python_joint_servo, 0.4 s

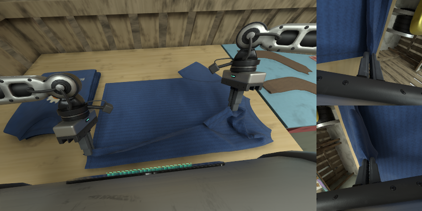R joints 103 65 -113 114 -65 101 -43, 280 -289 892, -55 0 -83, 83 0 -55, 4. L joints 88 59 -109 130 -69 88 -22, 194 208 844, -60 0 -80, -80 0 60, 4. Torso joints 349. Base. Head -6 57. Camera 109 -7 1208, 54 -5 -84, -10 -99 0
right.servo_j([1.804, 1.133, -1.976, 1.986, -1.128, 1.755, -0.743])
right.gripper.move(0.004)
left.servo_j([1.542, 1.027, -1.907, 2.265, -1.206, 1.531, -0.388])
left.gripper.move(0.004)
torso.move(0.349)
base.move(0.000, 0.000, 0.000)
head.move(-0.100, 1.000)

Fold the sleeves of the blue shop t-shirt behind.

right.servo_j([1.704, 1.010, -2.002, 1.793, -1.080, 1.784, -0.829])
right.gripper.move(0.005)
left.servo_j([1.518, 1.001, -1.912, 2.202, -1.178, 1.545, -0.430])
left.gripper.move(0.000)
head.move(-0.100, 0.998)
